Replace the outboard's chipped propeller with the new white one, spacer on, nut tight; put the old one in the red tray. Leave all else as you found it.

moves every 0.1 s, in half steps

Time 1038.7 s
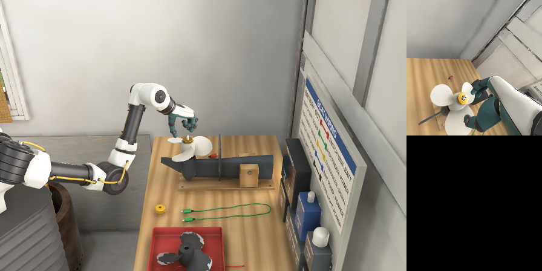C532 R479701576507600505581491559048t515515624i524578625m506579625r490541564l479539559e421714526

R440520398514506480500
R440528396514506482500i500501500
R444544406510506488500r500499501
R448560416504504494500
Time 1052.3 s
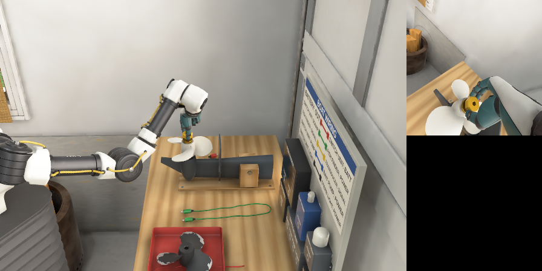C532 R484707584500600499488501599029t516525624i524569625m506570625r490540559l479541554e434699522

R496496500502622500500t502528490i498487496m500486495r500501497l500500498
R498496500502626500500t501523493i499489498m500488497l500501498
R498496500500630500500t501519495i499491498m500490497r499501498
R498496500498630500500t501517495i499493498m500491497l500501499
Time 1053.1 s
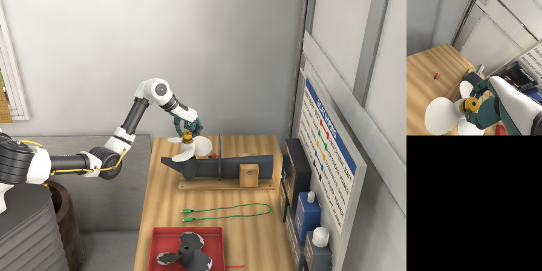C532 R484707585499600500599501512030t516524624i524569625m506570625r490543556l478542551e413706540

R496496498498616500500t503532488i498486496m499484494
R496496496498600500500i498485496m500484494
R496496496500586500500t503529490i498486496m500485495
R496496496500564498500t501514497i499493499m500493498
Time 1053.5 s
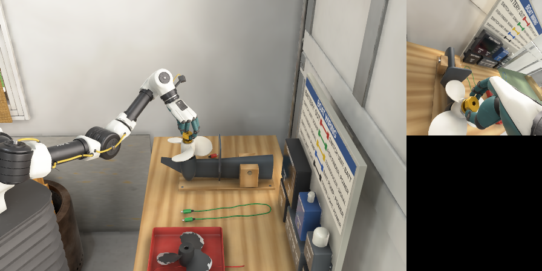C532 R484708585499600500578500437030t516525624i524569625m506570625r490543556l478542551e413691548

R496496496500534500500t499500500i500501500m499500500
R496496496500494500500t499498500i500502500m500502500
R496496498500456502500t499496500i500504500m500505500
R496498498500432500500t499495500i500505500m500506500r500498502l500499502
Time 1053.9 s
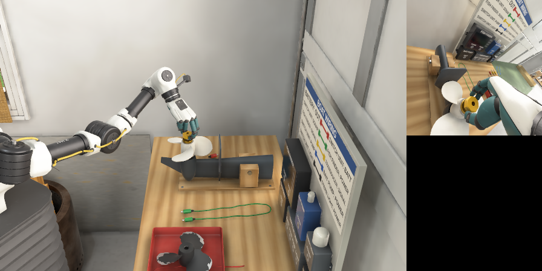C532 R484707585499600500575500434036t516521624i524572625m505572625r490543556l478542551e413690548

R496498498500416500500t499495500m501503500r500499504l501498503
R496498500502396500500t499497500r500497505l501498506
R498496500500382500500t499499500r500499506l500500504
R498496498500374500500l500500503
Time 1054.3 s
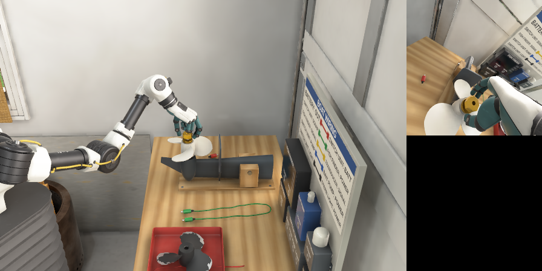C532 R484708585499600500600501493043t515517624i524576625m506576625r490540562l478540556e413705541

R498496498500372498500r500501503l500500502
R496496498500370500500r500500502
R496496500500372500500r500500502l500500501
R496496500500372500500l500500501
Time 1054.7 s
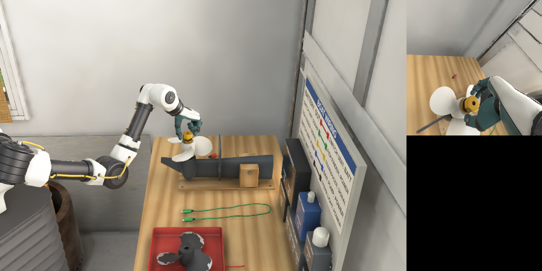C532 R484708584500600499571501570043t515517624i524576625m506576625r490540565l478540558e422710528

R496496500502372500500r500500501
R498494500502372502500
R498494498502380502500t500503500i499499500l501499501
R498494498502398502500t501512498i499495499m500495499r500500499l501499499
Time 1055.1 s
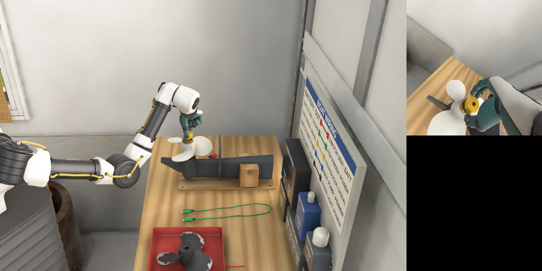C532 R484708585501600499496501600043t515518624i524576625m506575625r490540566l478540559e433701521

R496496498500416502500t500504500i500498500m500499500r499500500l501500500
R496494498500426500500t501513497i500493499m500494498r500500498l500500499
R494494500500448500500t499498501i500500501m500500501r500500501l500500501
hold
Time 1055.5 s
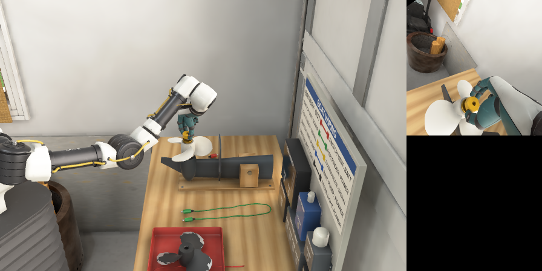C532 R484708584500600500449500586033t516523624i524572625m506572624r490540565l479539559e436686527

Rt498496500
Rt499498500
Rt499500500
Rt500501500
hold
R496498496
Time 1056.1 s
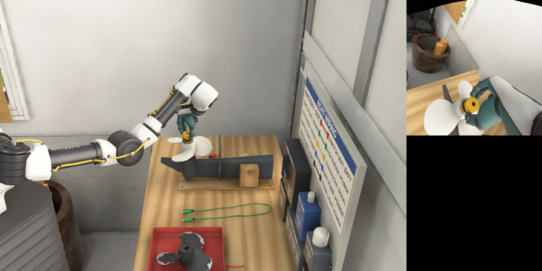C532 R484707585500600500447500585037t515520624i523573626m506573625r490540566l479539560e436685527

hold
R494496496
hold
hold
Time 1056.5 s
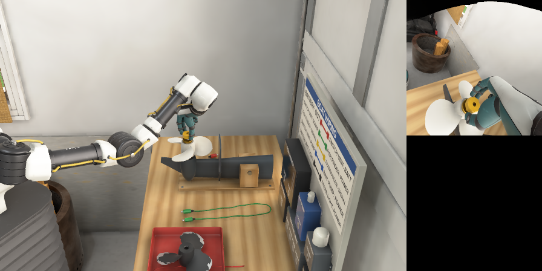C532 R483708584500600500447501585037t515521624i523573626m506573625r490540566l479539560e436686527

hold
Rt500505500i500494500m500495500
R498496498500504500500
R498496498500528500500t500505500m500499500
R498498498500554500500t501514497i499493498m499493497r500500499l500500499
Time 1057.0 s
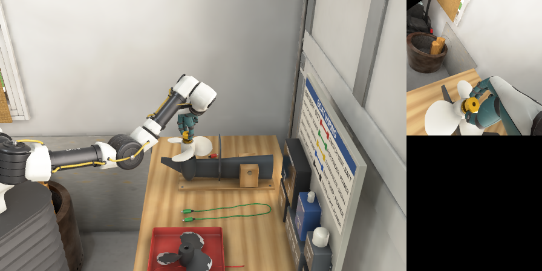C532 R484707584500600499456501590033t514523625i524569626m507572626r490540566l479539560e436687526

R496498498500572500500t503527492i498487496m499487495r500500497l501500497
R498498498500590500500t504530489i498485495m499484494
R498496500500610500500t503529490i498484495r500500497l501501497
R498496500500624498500t502525492i498485496m500485495r500500497l501500497
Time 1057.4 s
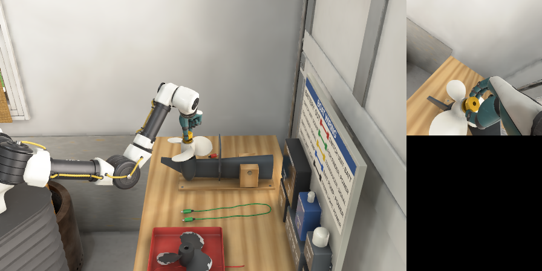C532 R483708584500600499508501600029t516525624i524569625m506571625r490540563l479539557e432703521

R498496498500626498500r500500497l500500498
R498496498500628500500t501524492i498486496m500486495r500500497l500500498
R498496498500630500500t501522494i498487497m500487496r500500497l500500498
R498496496500630500500t501516496i498490498m500489497l500501498
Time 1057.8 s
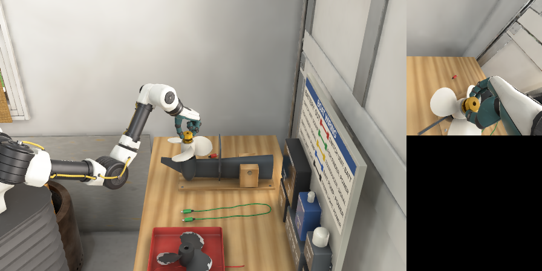C532 R483708585499600500580501560030t515525624i524569626m507571625r490540559l479540554e420711530

R498496496498628500500t500514497i498491498m499490498r500501497l500501498
R498496494498628500500t500515496m499490497
R496496494496628500500t500516496i498490498m499489497l500501499
R496496494496616500500i498490497r499501499l500501499
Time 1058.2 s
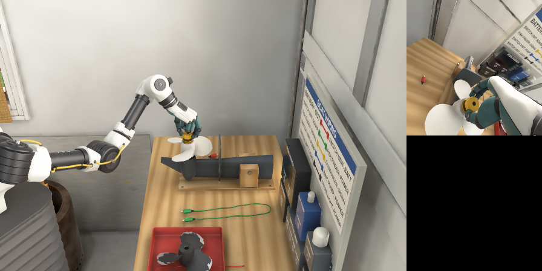C532 R484708585499600501598501481030t516524624i524569626m506571626r490541557l478541552e412703542

R496496494498602500500
R496496494498590500500t499515496m500491497
R494496492498564500500t500507499i499496500m500496499
R494496494498532500500t500501500i500501500m500501500r501500500
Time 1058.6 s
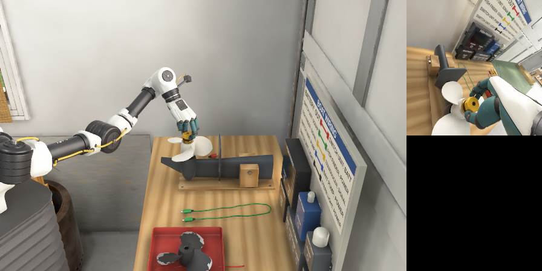C532 R484708585500600500568500427032t517523625i524569626m506570626r490541556l478542551e413688549

R494496494500488502500t500498500i500503500m500503500
R494498494500452502500t499497500i500505500m500505500
R496498496500428502500t499494500i500507500m500507500r500498502l501498502
R498498498500412500500t499496500i500505500m500503500r500499506l501497503
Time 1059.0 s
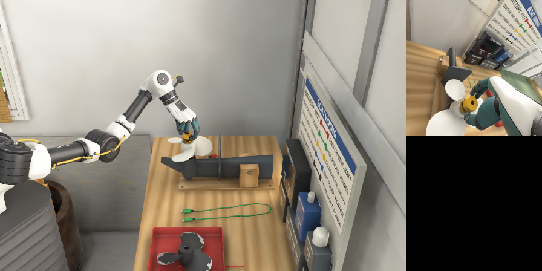C532 R483708584499600500588501452043t516518625i524576626m506577626r491540558l479540552e412695546

R498498500500394500500i500502500r499500505l500498505
R498498498500380500500r500500503
R498496498500374498500t499500500i500499500r500500502l500499503
R498494498500374498500r500500502l501500502
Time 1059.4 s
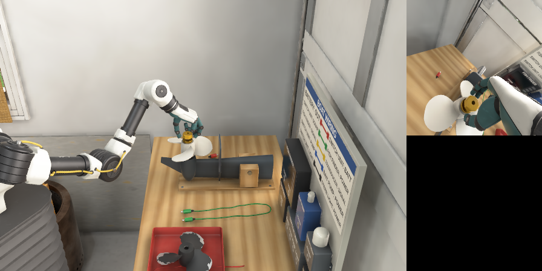C532 R484708584500600500596500528044t516517625i524577626m506576626r491540563l478538557e414709537

R496496500500374500500r500500502l501500502
R496496500500372500500r500500502
R496496500500372500500r500500502l500500502
R496496498500372500500
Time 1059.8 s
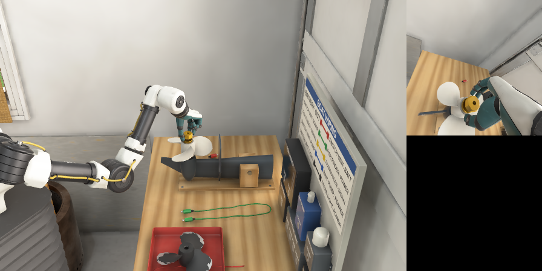C532 R484708584501600498542501591044t515517625i524576626m506576626r490540565l479538559e426710524

R498494498500374502500
R498494498502384502500t500505499i499497499m500497499
R498494500502402502500t501512498i499493499m500494498r500500499l500501498
R496494500502418502500t500505499i500496499m500497499r499500500l500501500
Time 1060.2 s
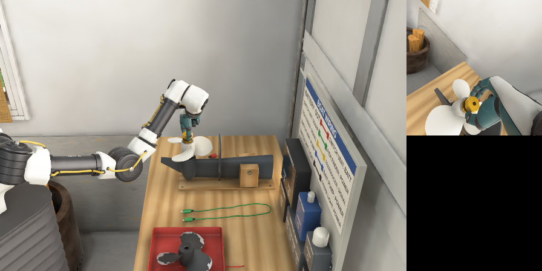C532 R484708584501600499471501596034t516523624i523572625m506572624r490540565l479539558e434697522

R496494498500430502500t501512498i500493499m500494499r500500498l500501498
R496494498500454500500t501528491i499486497m499487496r500500497l500501498
R496496498500486500500t504543480i497478493m499479492
R494496500500528500500t502535486i498483495m500484494r500500497l501501498
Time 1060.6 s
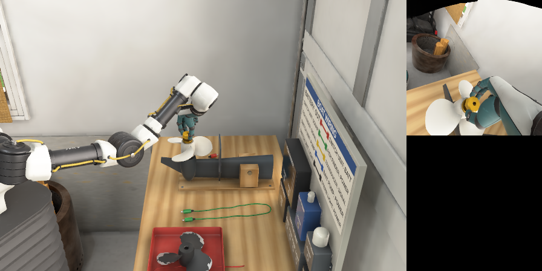C532 R484708584500600500447500585029t517526624i524569625m505570624r490540563l478540557e436686527

R496496500500558500500t501529489i498487496m500487495r500500497l501501498
R496496500500574498500t502532487i498485495m500485494l501501498
R496496500500594498500t502533486i498484495r500500497l500500498
R496496500500610500500t501527490i498487497m500487496l500500498
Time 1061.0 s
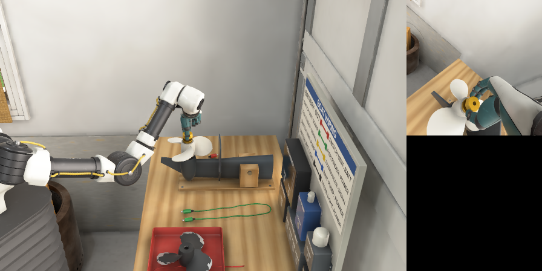C532 R484708584501600499500501600029t516526624i524570625m506571624r490540559l479541554e434700521

R496496500502622500500t501521493i499490498m500490497r500501497l500500498
R498496500500628500500t501524492i498488497m500488496l500501498
R498496500500628500500t501526491i498487497m500487496l500501498
R498496498500630500500t501527490m500486495r499501499
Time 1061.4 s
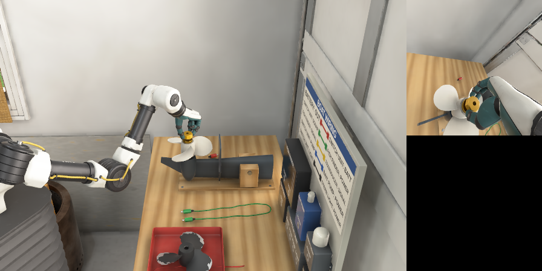C532 R483708585499600500574500567030t515526624i524570625m506571625r490541557l478542551e423711527

R498496498498628500500m500487495
R500496496498628500500t501524492i498488497m500488496r499502499
R498496496496628500500t500516495i499492498m500491497
R498496494498628500500t501518495i499491498
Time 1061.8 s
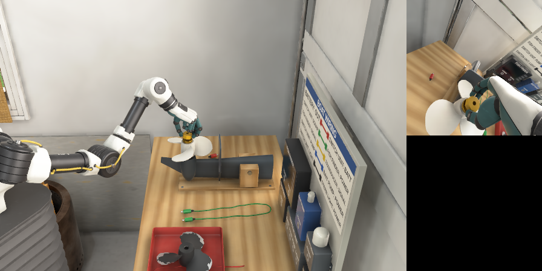C532 R483708585499600500599501489030t516526624i524570625m506572625r490543556l478542551e413706540

R498496494498616500500t501522493i498489497m500489496
R498496494498600498500t501526491i498486496m500487495
R496496494498588500500t501530489i498485496m499486495
R496494492498560500500t501532488i498484496m499485495
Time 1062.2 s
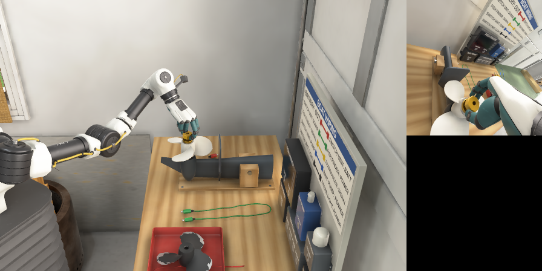C532 R484708585500600500572500431029t516526624i525570625m506571624r490543556l478542551e413691548

R496494492500530500500t502535486i497481495m499482494
R494496492500508500500
R494496492t501534487i497483495m500484495
Rt500531489i497485496m500486496
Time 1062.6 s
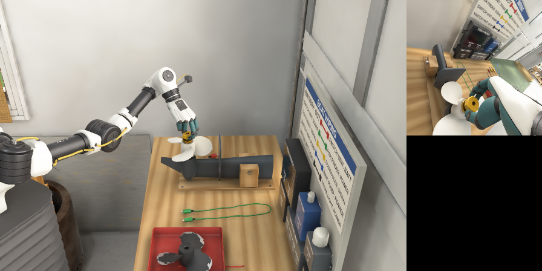C532 R484708585501600500567500426029t517525624i524569625m506569625r490543556l478542551e413687549

R494496498500500500500t500530490i497486496
hold
hold
R496496496
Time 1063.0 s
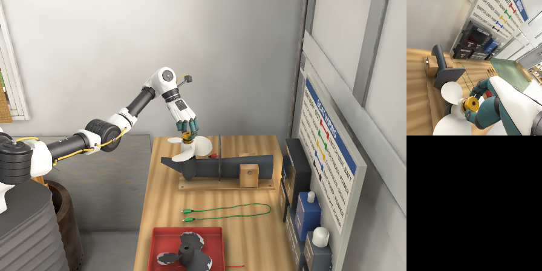C532 R484708585501600500567499426029t517525624i524569625m506570625r490543556l478542551e413686549

Rt499521493i499489497m500490496
R494496494500500502500t500506498i500497499m500497499
R494496492500494504500t500499500i500501500m500501500
R494496492500466504500t500497500i499503500m500503500
R496498494500438502500t499494500i499505500m500505500
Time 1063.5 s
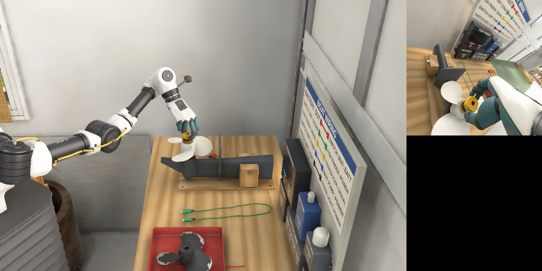C532 R484708585500600500569500427033t518523624i525571625m506571625r490543556l478542551e413689548

R496498496500418500500t498494500i499506500m500506500r500499502l500500503
R498498498500402500500m500503500r500498506l501498505
R498498500500386500500t499499500i500501500r500499505l501497506
R498498500500376500500r501497504l500499503
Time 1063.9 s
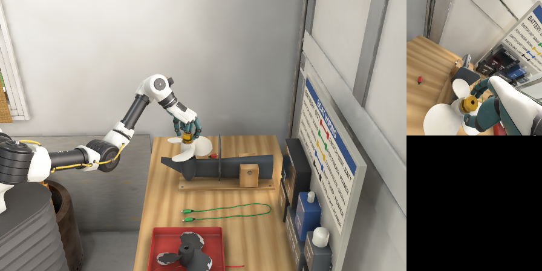C532 R483708584499600500599501486045t516517624i523577625m506576625r490541561l479540556e412705541

R498496498500372498500t499501500r501498504l500500502
R498494498500372498500r500499503l500500502
R498496500500372500500
R496496500500372500500r500501501
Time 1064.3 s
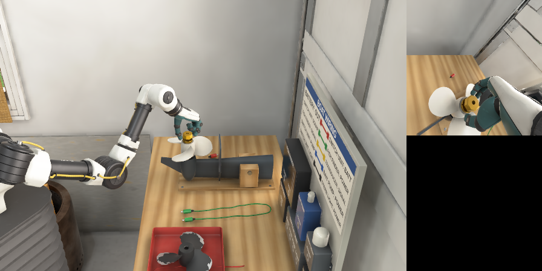C532 R484708584500600499576501565043t515518624i524576625m506576625r490539564l478540558e421711529

R496496500500372500500r500501502l501500501
R496494498502372502500
R498494498502376502500l501499501
R498494498502390502500t501508499i500496499m500496499r500500499l500499500
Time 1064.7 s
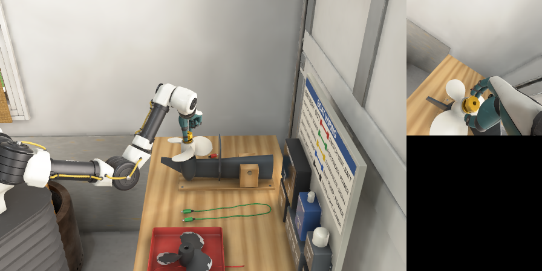C532 R483708584501600499512501599043t515518624i524576625m506576625r490540566l479540559e432702521

R496496500502410502500t500503500i500497500m500496500r499500500
R496496498500422502500t501512498i499494499m500494498r500500499l500500499
R496496498500442500500t499502501i500496501m500496501r500500501l500500501
R496494498500470500500t499497501m500501501
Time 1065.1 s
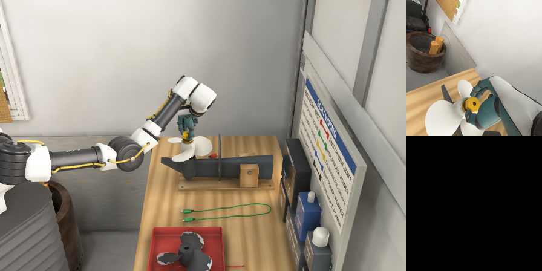C532 R484708584500600500450500587033t516524624i523571625m506572625r490540566l479539559e436687526

R496494498500508500500t499510498i500496499m500496499r500500499l501500500
R496496498500544500500t502529490i499488496m499487495r500500497l501500497
R496498498500568498500t504537485i498483494m499482493
R496496498500584498500t503527491i498487497m500487496r500500497l501500497
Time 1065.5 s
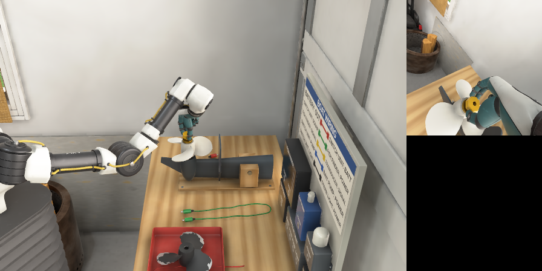C532 R484708584500600500463500593030t515525624i524570625m506571625r490540564l479539558e435694523

R496496500500602500500t503529490i498484496m500483495r500500497l501500497
R498496500500618500500t503530489m500483494r500500497
R498496500500626500500r500500497l500500498
R498496498500628500500r500500497l500500498
